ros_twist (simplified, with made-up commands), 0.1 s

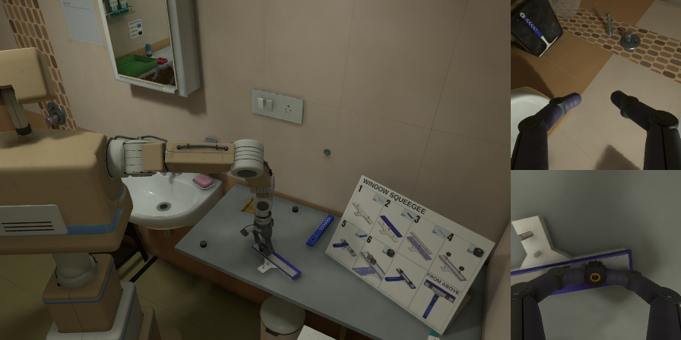R 115 -623 19, 0 0 -100, 89 46 0, 18, tips 0 -18 129, 0 17 130. L 452 287 270, 86 9 -51, 42 46 78, 35, tips 0 26 146, 0 -25 146. Base. Camera -891 -566 1076, 82 -3 -57, -4 -100 -1

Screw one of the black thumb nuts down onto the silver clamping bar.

right_twist: {linear: {x: 0.000, y: -0.002, z: -0.009}, angular: {x: -0.01, y: -0.03, z: -1.02}}
right_gripper: {position: 0.004}
right_thumb: {thumb_x: 0.000, thumb_y: 0.000, thumb_z: 0.000}
right_index: {index_x: 0.000, index_y: 0.000, index_z: 0.000}
left_twist: {linear: {x: 0.000, y: 0.005, z: -0.001}, angular: {x: 0.00, y: 0.00, z: 0.00}}
left_gripper: {position: 0.035}
left_thumb: {thumb_x: 0.000, thumb_y: 0.000, thumb_z: 0.000}
left_index: {index_x: 0.000, index_y: 0.000, index_z: 0.000}
cmd_vel: {linear: {x: 0.000, y: 0.000}, angular: {z: 0.00}}
